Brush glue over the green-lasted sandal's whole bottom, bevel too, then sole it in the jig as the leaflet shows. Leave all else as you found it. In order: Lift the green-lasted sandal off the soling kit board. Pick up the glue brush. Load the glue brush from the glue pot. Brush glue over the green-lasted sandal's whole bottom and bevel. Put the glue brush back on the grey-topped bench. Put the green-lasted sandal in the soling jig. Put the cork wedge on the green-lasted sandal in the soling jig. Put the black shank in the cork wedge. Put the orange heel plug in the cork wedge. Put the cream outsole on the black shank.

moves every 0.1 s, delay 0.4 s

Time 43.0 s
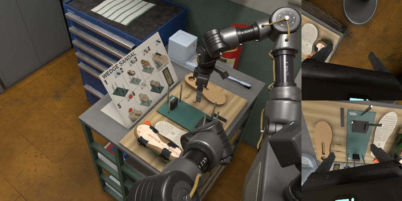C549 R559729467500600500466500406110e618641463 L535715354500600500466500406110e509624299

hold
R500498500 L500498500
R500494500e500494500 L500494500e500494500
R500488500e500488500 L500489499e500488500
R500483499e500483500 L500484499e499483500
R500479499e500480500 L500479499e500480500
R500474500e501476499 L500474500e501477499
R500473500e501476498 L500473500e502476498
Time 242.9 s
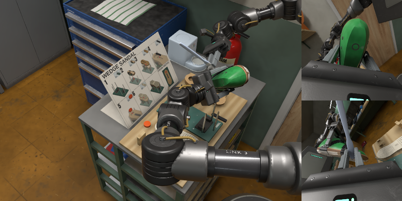C549 R562690463467509406439574529017e652660526 L573677434586501552536570439073e510648335

R499487496509495496500 L502498499
R502476496520494490500
R505473494524496488500
R506476494522499489500
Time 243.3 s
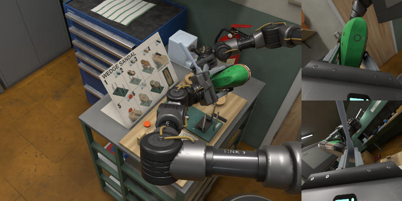C549 R554701461477467408418557500017e638688510 L572677434586501552536570439072e510648335

R506484494515501492500
R501496498503499499500
R495509502491497505500
R490521504481498511500
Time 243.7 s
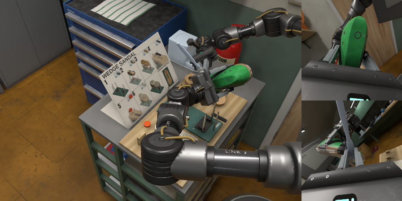C549 R555691460481496402425566512017e638662521 L572677434586501552536570439072e510648335

R489526504475500514500
R494526502475503514500
R498519499481504510500
R501503498495501503500
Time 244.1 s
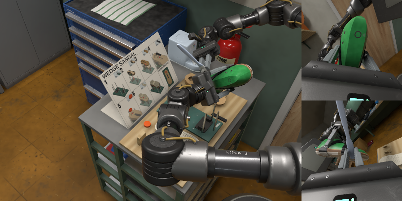C549 R554691459483496402425565510017e635669518 L573676434586501552536570439072e510648335

R501487497510497496500
R503476496521495491500
R506474495525496488500
R507476495522499489500
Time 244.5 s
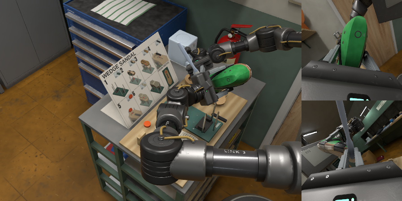C549 R552700460483465408415553495017e633689506 L572677434585501552536570439072e510648335

R507483495515501493500
R502496498503500499500
R495509502491497505500
R489520503481497510500
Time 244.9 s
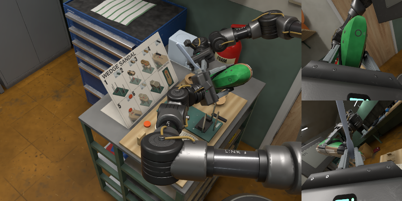C549 R553691458485494401423563507017e634663519 L572677434585501552536570439072e510648335

R488526503474499513500
R492526501474503513500
R497519498480504509500
R501503497495501503500
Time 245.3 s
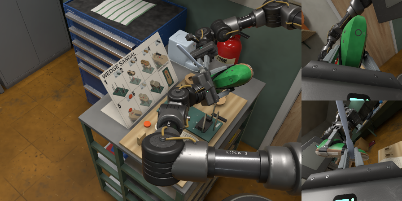C549 R553691458487493401422562506017e631670515 L573676434586501552536570439072e510648335

R502488498510497497500
R504477498521496492500
R507474497525497489500
R510476497523500489500
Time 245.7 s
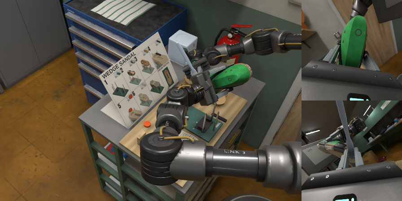C549 R549700458488462408414550490017e628690502 L572677434585501552537570439072e510648335

R512479499519504491500
R511486504512505494500
R509492509507504496500
R510495511506506494500
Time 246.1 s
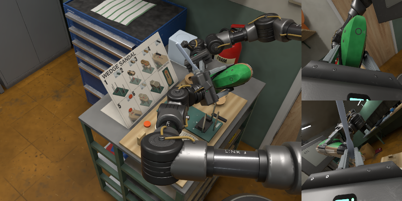C549 R551690457490491401420560502017e631664517 L572677434585501552536570439072e510648335

R513494513508510492500
R521489516512516488500
R527484518515519485500
R527483515514517486500
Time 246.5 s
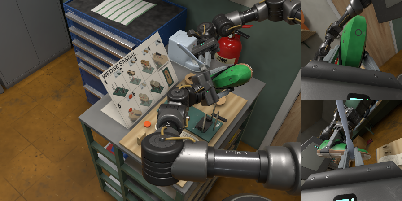C549 R556685459483508402427566518017e639652523 L573677434586501552536570439072e510648335

R520487510511512490500
R510493505506507494500
R502498502502502498500
hold
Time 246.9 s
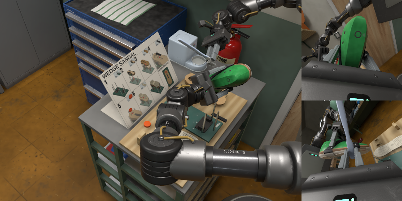C549 R564681466464530412447572546017e658638529 L573677434586501552536570439072e510648335

hold
hold
R501499499
hold
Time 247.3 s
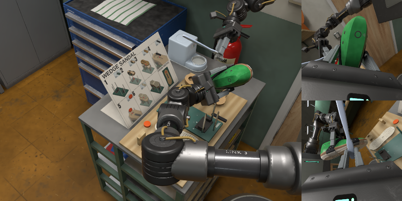C549 R568678468459539418457571556017e663634529 L572677434586501552536570439072e510648335

hold
hold
hold
hold
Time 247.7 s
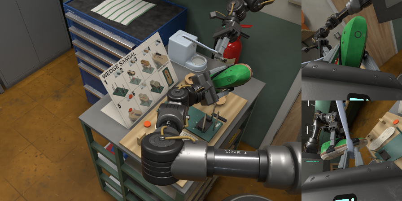C549 R568678468459539418457571555017e663634529 L573677434586501552536570439072e510648335

hold
hold
hold
hold
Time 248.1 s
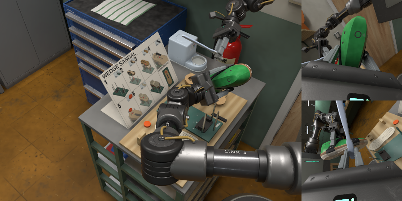C549 R568678468459539418457571555017e663634529 L573677434586501552536570439072e510648335

hold
hold
hold
hold
